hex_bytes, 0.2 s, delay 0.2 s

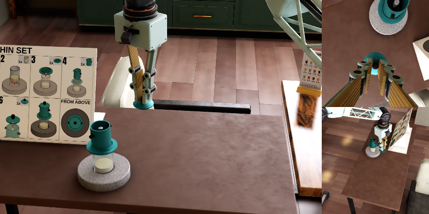R -59 731 1291, 0 100 1, -81 0 58, 14. Camera 938, -1 52 86, 100 1 0

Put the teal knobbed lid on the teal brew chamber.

A2D86A77F800800800EFA
